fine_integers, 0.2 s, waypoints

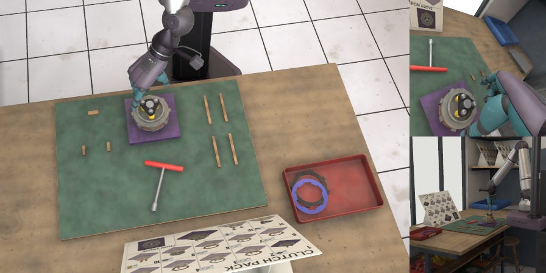R 475 -111 969, -1 -1 -100, 67 -74 1, 71, tips 15 -12 123, 15 106 124, 6 43 75, -10 40 66, -21 39 59. Base. Camera 1056 -9 1949, -42 4 -90, 0 100 4
47512,-11124,96909,29220,11269,-164,7139,1477,-1180,12276,1504,10578,12356,604,4338,7457,-995,4030,6605,-2104,3940,5928,0,0,0

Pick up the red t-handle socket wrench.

48850,-10845,96952,28216,13665,-190,6063,1477,-80,12426,1504,9378,12406,601,4355,7462,-998,4030,6608,-2159,3939,5949,-31,43,-1
